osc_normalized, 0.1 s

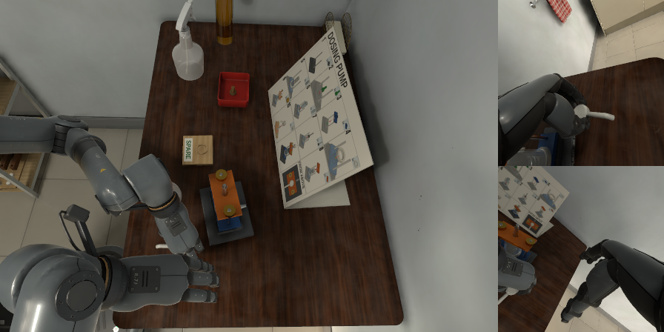R 484 -126 283, 5 -2 -100, 98 -18 6, 96, tips 17 -13 122, 29 103 124, 6 107 125, -18 107 121. L 481 -24 79, -2 2 -100, -35 94 3, 24, tips 15 -27 123, 25 -66 125, 6 -69 125, -14 -59 121. Camera 555 -217 844, 17 42 -89, 96 -27 5

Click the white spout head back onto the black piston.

[0.000, 0.000, 0.000, 0.000, 0.000, 0.000, -1.00, 0.000, 0.000, 0.000, 0.000, 0.000, 0.000, 0.000, 0.000, 0.000, 0.000, 0.000, 0.000, 0.032, 0.020, 0.127, -0.002, -0.002, 0.025, 0.80, 0.000, 0.000, 0.000, 0.000, 0.000, 0.000, 0.000, 0.000, 0.000, 0.000, 0.000, 0.000]
